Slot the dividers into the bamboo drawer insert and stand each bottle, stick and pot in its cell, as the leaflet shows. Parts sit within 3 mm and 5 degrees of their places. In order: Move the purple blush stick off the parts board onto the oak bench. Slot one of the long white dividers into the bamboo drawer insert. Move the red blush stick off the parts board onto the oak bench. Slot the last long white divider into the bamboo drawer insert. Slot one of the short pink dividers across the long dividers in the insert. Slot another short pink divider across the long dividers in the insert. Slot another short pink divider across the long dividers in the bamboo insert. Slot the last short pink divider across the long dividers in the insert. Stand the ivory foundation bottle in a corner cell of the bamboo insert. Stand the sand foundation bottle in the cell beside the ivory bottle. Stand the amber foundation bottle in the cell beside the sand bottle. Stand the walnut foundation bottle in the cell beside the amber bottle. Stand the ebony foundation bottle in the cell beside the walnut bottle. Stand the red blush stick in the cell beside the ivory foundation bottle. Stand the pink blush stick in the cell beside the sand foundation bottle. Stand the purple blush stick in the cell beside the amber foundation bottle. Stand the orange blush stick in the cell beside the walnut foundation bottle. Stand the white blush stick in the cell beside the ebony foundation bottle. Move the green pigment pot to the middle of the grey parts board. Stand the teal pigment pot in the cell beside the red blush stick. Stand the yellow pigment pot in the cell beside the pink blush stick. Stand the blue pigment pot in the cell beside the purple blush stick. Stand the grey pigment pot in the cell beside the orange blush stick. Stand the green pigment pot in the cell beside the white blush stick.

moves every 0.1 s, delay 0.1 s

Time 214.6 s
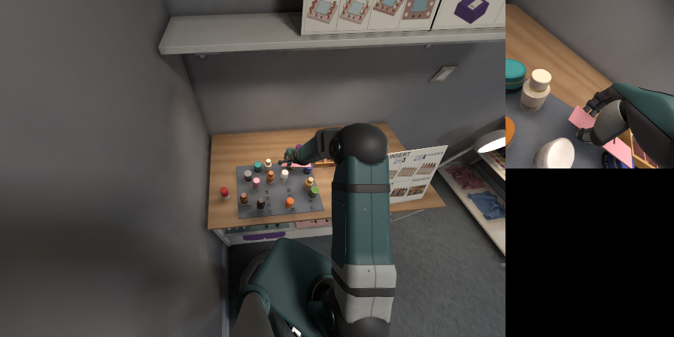C558 R544693379496600497504503600031t515522624i524569625m506569625e550566303 E535558

Rt501507499i499497500m500497499
Rt500501500i500499500m500499500
Rt500498500i500502500m500502500
Rt500496500i500504500m500504500
Rt500493500i500508500m500509500
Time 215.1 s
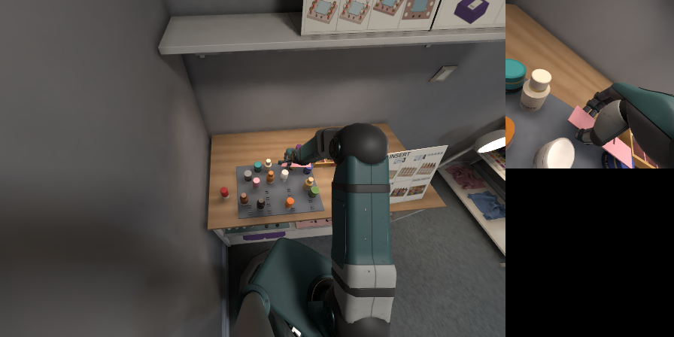C558 R544693379496600497504503600034t515521625i524569625m506570626e550566303 E535558

Rt500495500i500507500m500507500
hold
Rt500500499
hold
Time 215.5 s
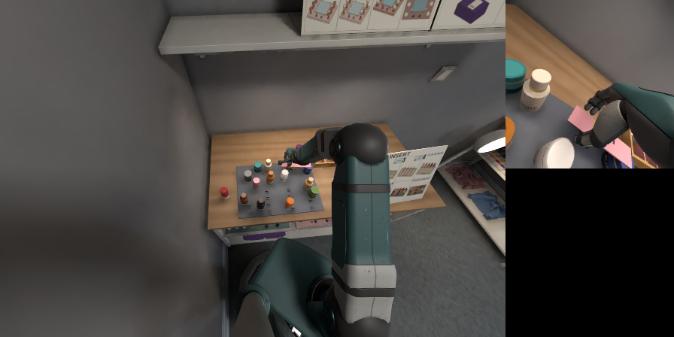C558 R544693379496600497504503600047t515516624i524578625m506578626e550566303 E535558

hold
R500498500
R500492500t500500501
R503485499
R507480499500501500500
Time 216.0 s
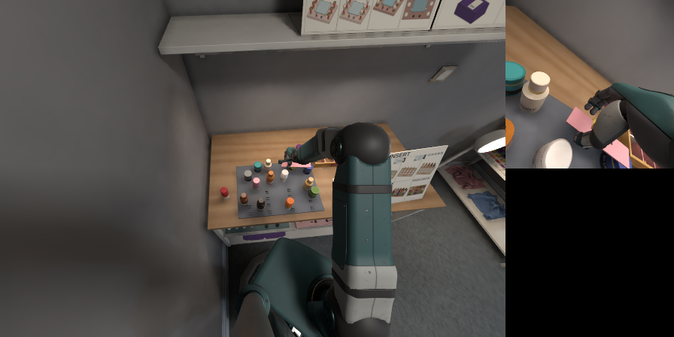C558 R545691379496600497504503600047t515516624i524578625m506578626e550565303 E535558

R511476500500502500500
R514472500500503500500
R513474499500503500500
R510479499
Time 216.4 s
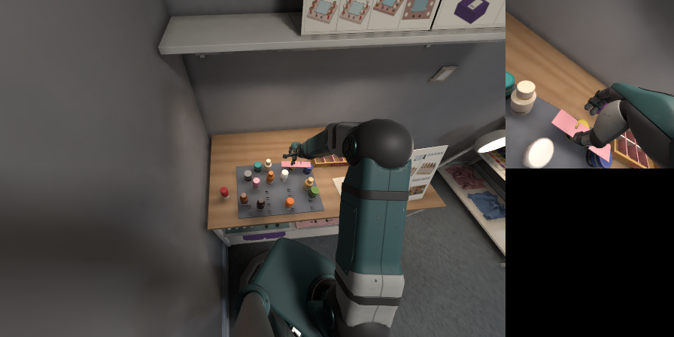C558 R549680379496600497508503600047t515516625i524578625m506578626e551558297 E535558

R507485500499501500500
R505492500499501500500
R503497500
R501499500
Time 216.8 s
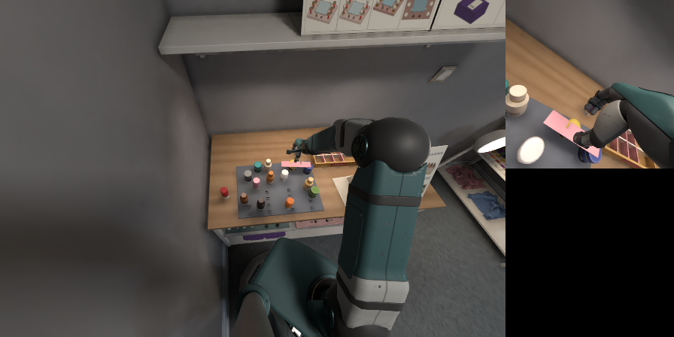C558 R552675379496600496510504599047t515516625i524578625m506578626e553555294 E535558

hold
hold
R500499499501494496500t500512500i500488500m500487500
R500499498501488492500
R500499497501482487500t500512500i500487500m500487500
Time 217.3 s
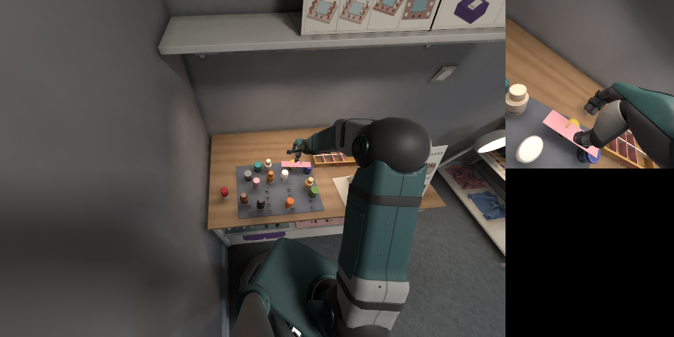C558 R552675379498600497506503600042t515518625i524575626m506575626e553554294 E535558

R501499496501477484500t500504499i500498499m500498499
R501499496501475482500t501508498i499496499m500496498
R501500495501475482500t500501499i500498499m500498499
R501500495501475482500t500505499i500496500m500495499
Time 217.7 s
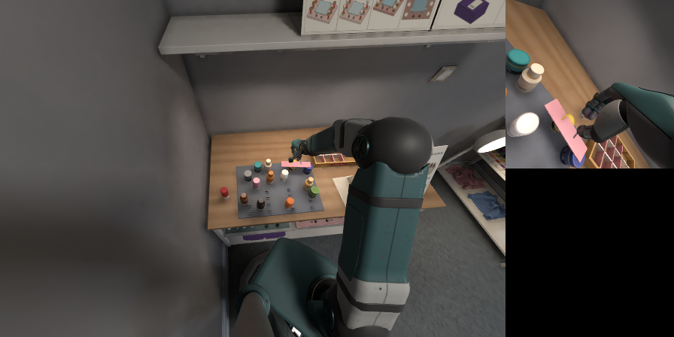C558 R553674377521598502475504597019t515530624i524565625m506565625e552553293 E535558

R501500495502475482500t501507498i500495499m500495499
R502499495502475481500t501510498i499495499m500495499
R502499494502475481500t500497501i500501501m500501501
R502500494501475481500t500499500i500500501m500500501
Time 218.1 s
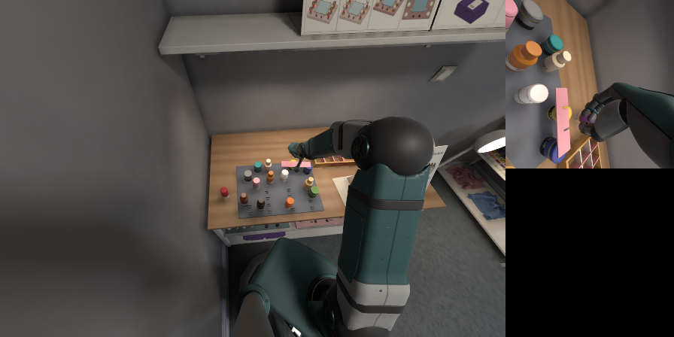C558 R555674376544588517443513581006t516538622i523559624m506558624e551552291 E535558

R503501494501476481500t499494502i501503501m500504501
R504501494502476480500
R504501494502476480500
R504500494502476480500
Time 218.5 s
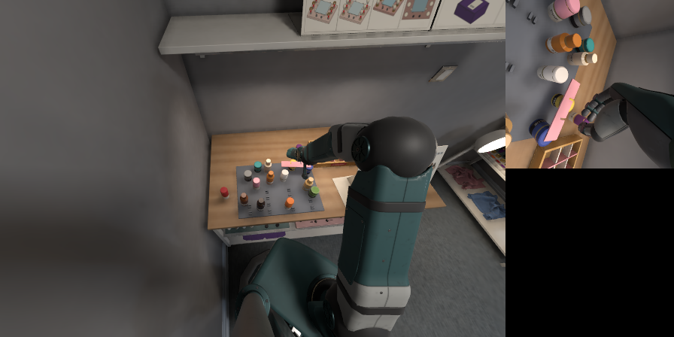C558 R557673374557572538423531556013t515533624i524561625m506561625e550551290 E535558

R504500494502476480500
R504501494502477479500
R505501494502477479500
R506501494502477479500
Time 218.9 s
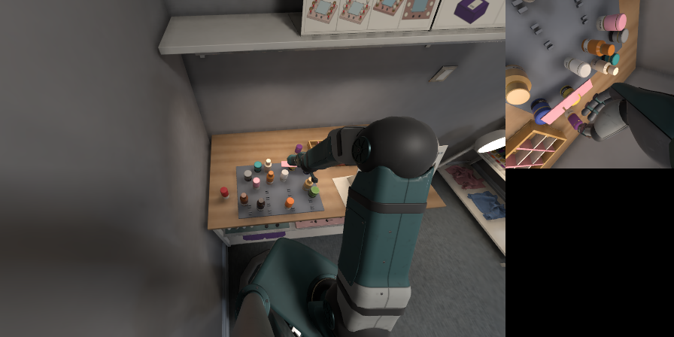C558 R558673372559552562421554529015t515532624i524562625m506562625e550551290 E535558

R507500494502478478500
R507500494502478478500
R507501494502478478500
R507501495501479477500
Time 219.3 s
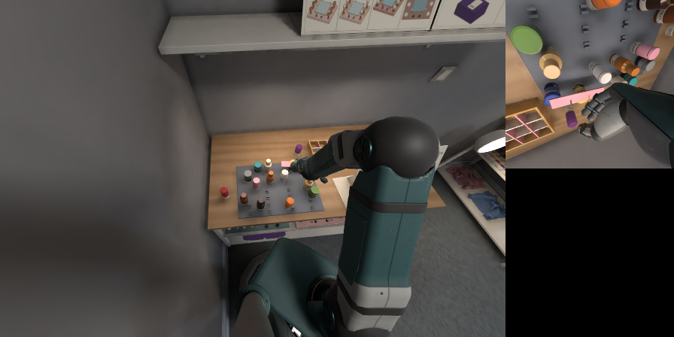C558 R560672371548532582437577506015t515532624i524562625m506562625e551551290 E535558

R507501495501479477500
R507504495501480477500
R507508495501482479500
R505514498501489487500
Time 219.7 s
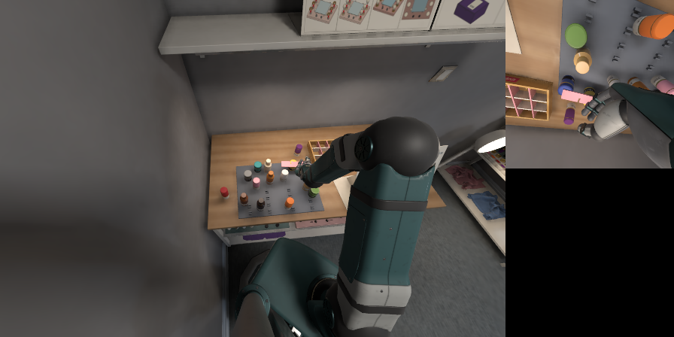C558 R561672369531519593463593494015t515532624i524562625m506562625e552552292 E535558

R502518499500496495500
R501513500
R501506500
hold
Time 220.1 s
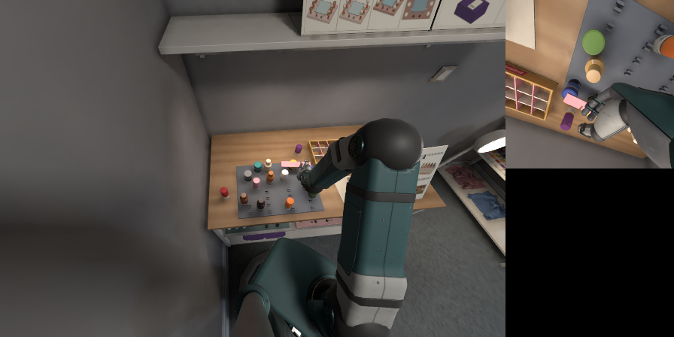C558 R563678368520514597480597490015t515532624i524562625m506562625e553557296 E535558

hold
R500500500
hold
R500501500
R500508500
R500516500
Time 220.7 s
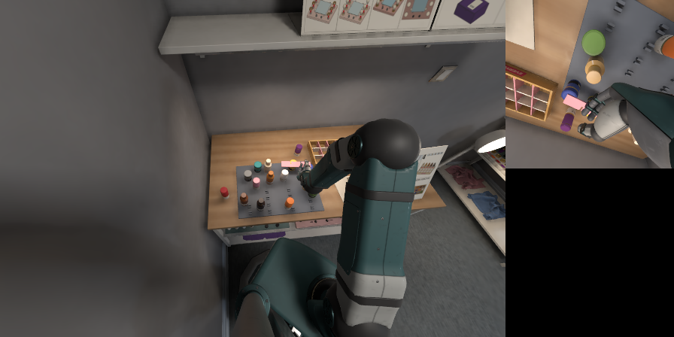C558 R563679368520514597480597490015t515532624i524562625m506562625e553558297 E535558

R500521500
R500522499
R500520499
R500517500
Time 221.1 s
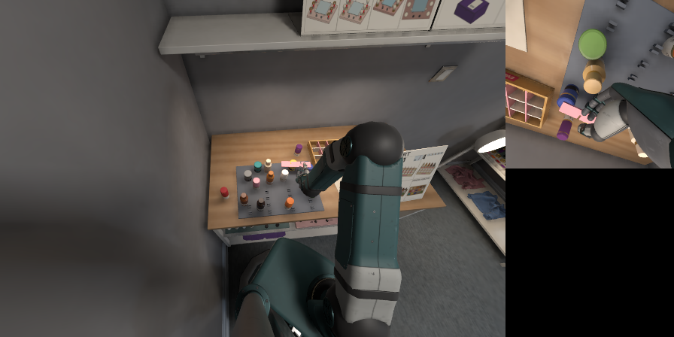C558 R563687368520514597480597490015t515532624i524562625m506562625e554565302 E535558

R499514500
R499511500
R500507503
R500503507
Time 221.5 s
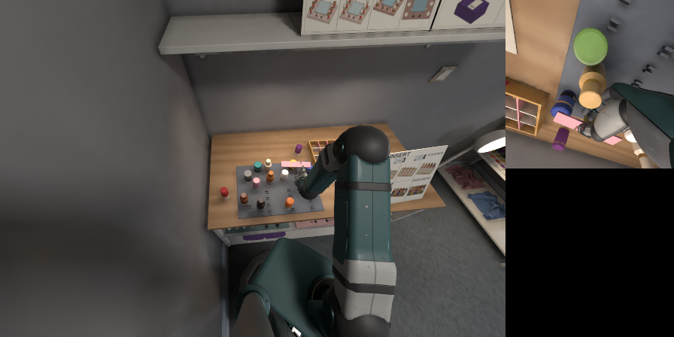C558 R563694368520514597479597490015t515532624i524562625m506562625e554570306 E535558

R500500509
R500500509
R501500509
R501500508
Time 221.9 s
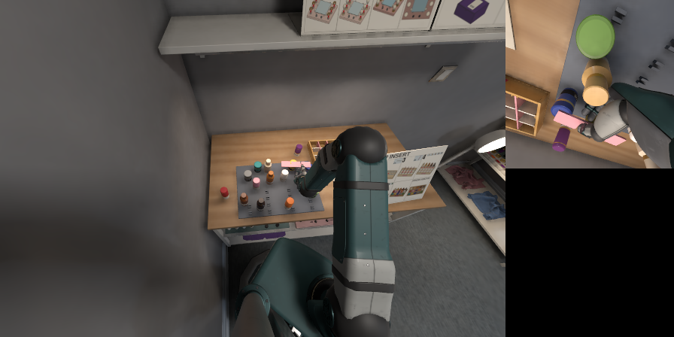C558 R563694372520514597479597490015t515532624i524562625m506562625e554572307 E535558

R500500505
hold
hold
hold
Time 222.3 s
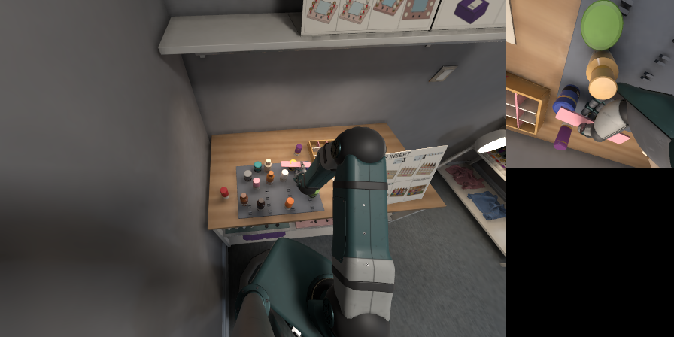C558 R563695374520514597479597490015t515532624i524562625m506562625e554572307 E535558

Rt500505500i500495500m500496500
hold
Rt500505500i500495500m500496500
Rt500504500i500495500m500496500
Rt500504500i500495500m500496500
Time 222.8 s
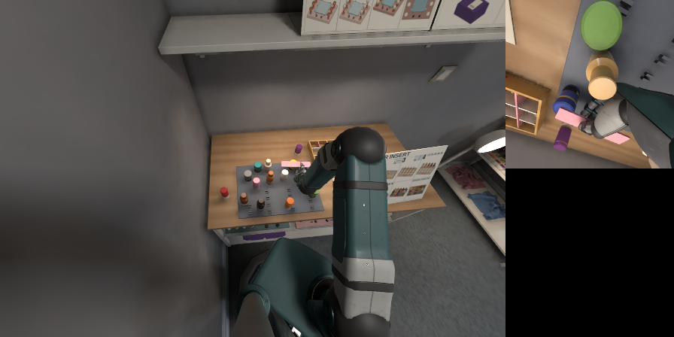C558 R563695374520514597479597490005t515537624i524557625m506558625e554572307 E535558

Rt500504500i500494500m500498500
Rt500503499i499499499m500499499
Rt501509497i498497498m499496498
Rt502514494i498495497m499493497
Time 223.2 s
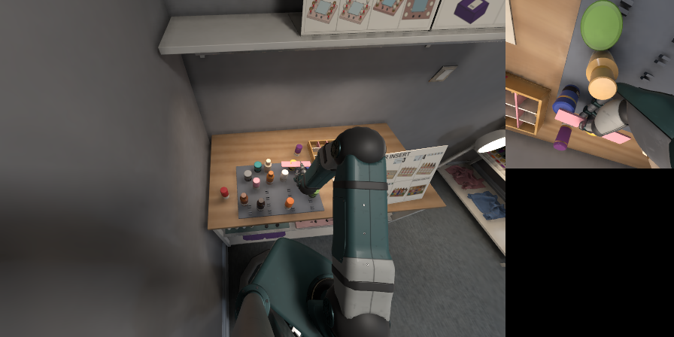C558 R563695374520514597479597490001t515539625i524553626m507557625e554572307 E535558

Rt502514494i498493497m499493496
R500496500t502514494i498492497m500492496
R500491500t502514495
R500486500m500493497
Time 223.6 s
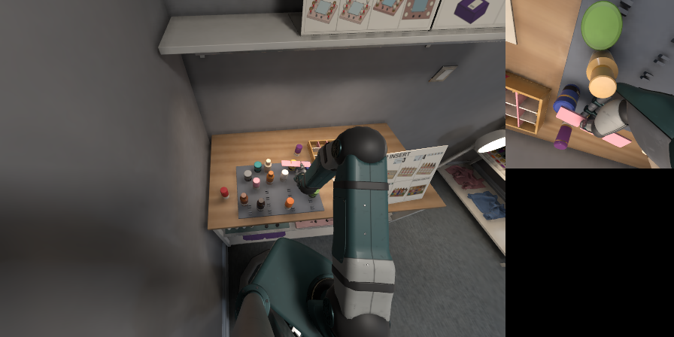C558 R563693374520514597480597490000t515540624i523553625m506556624e554572307 E535558

R500483500
R500479499
R500474500
R500474500
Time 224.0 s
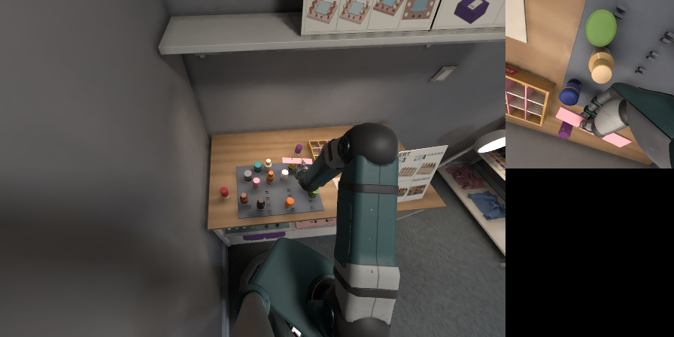C558 R563685374520514597479597490000t515540624i523553625m507556625e554565303 E535558

R500480500
R500487500
R500493500
R500496500501500500500
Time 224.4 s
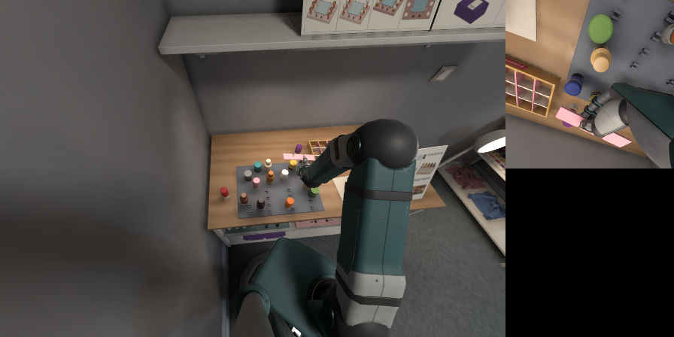C558 R563678374520514597479597490000t515540624i523553625m507556625e553558297 E535558

hold
hold
hold
R499489501500502502500
R496479503500505506500
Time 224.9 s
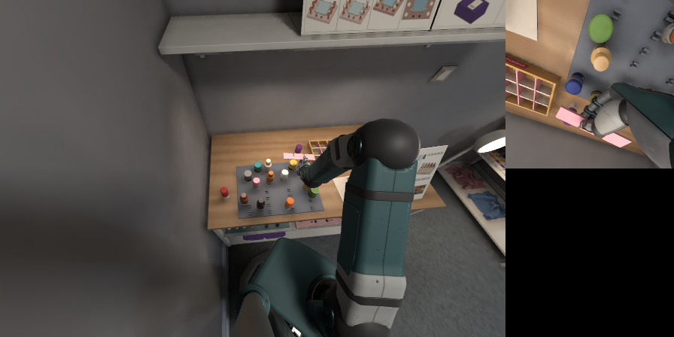C558 R563677374520513597479597491000t515540624i523553625m507556625e553558297 E535558

R491483505500511514500
R487494508500516520500
R484499511500519523500
R483500510500519524500
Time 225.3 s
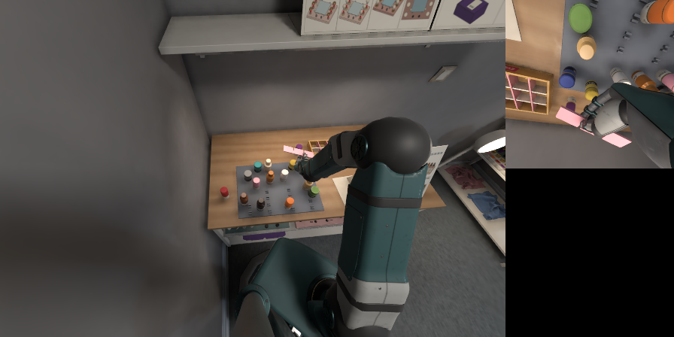C558 R560671376529517594464593494000t515540624i523553625m507556625e551553293 E535558

R484499509499520524500
R484499510499520524500
R484500510499520523500
R484500510499520523500
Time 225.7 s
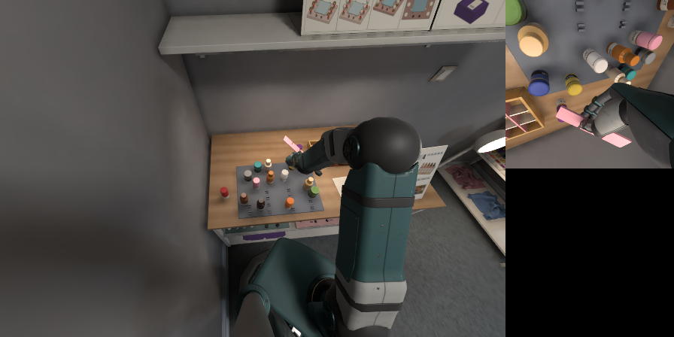C558 R554671380549534581431572511000t515540624i523553625m507556625e548554293 E535558

R484498510499521523500
R485498510498521523500
R486499510498521523500
R486499511498521523500
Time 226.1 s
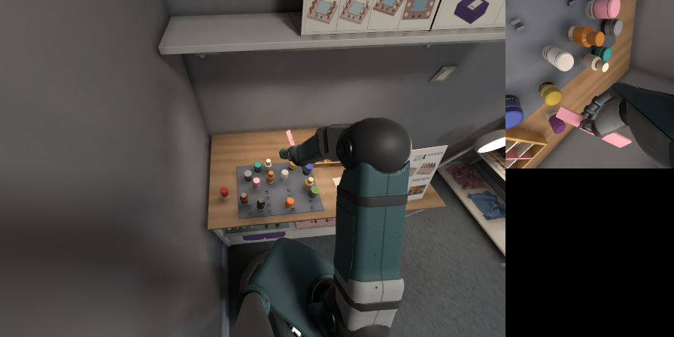C558 R548672384556554563418545534000t515540624i523553625m507556625e546555294 E535558

R486499511498521523500
R487499510498521522500
R488499510498521522500
R488499510498521522500t501514495i499493497
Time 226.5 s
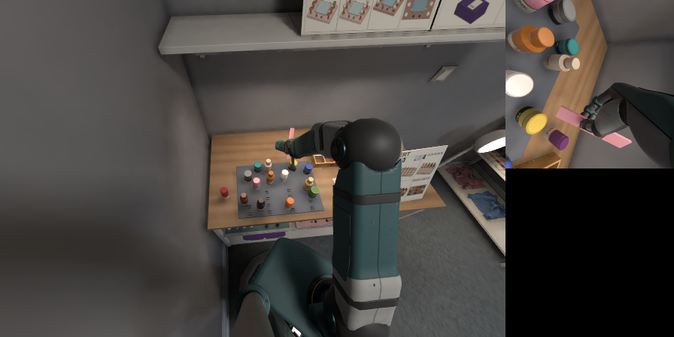C558 R542672388551574543422519559000t515540624i523553625m507556625e545556296 E535558

R488500509498522522500
R488500509498522522500
R489499509498522522500
R490500509498522522500
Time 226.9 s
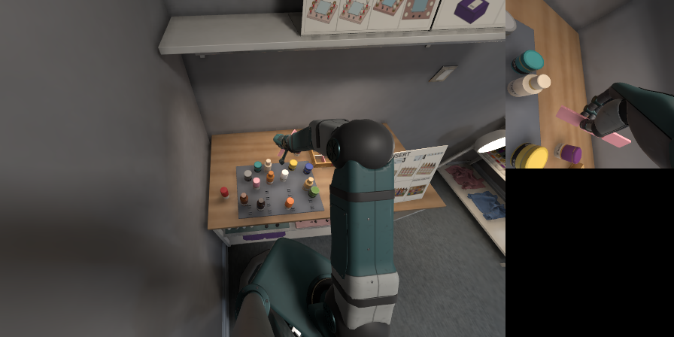C558 R537673391535590526442499582000t515540624i524553625m507556625e544559297 E535558

R490501509498522522500
R489500509498522522500
R490500509498522522500
R490504509498521521500
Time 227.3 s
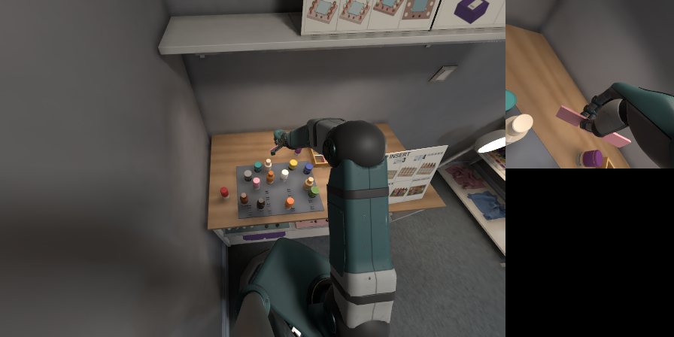C558 R531673395510598514475488596000t515540624i524553625m507556625e543561299 E535558

R491517507498520520500
R492531506498518518500
R495544504499511511500
R498548502500505505500
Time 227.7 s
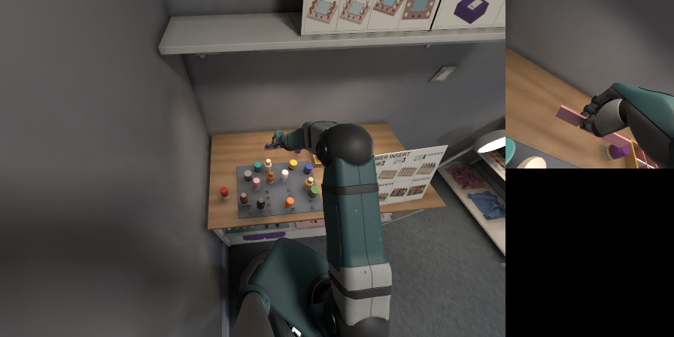C558 R526680398484598512509490599000t515540624i524553625m507556625e542568304 E535558

R500539500
R501525500
R501513500
R501506500
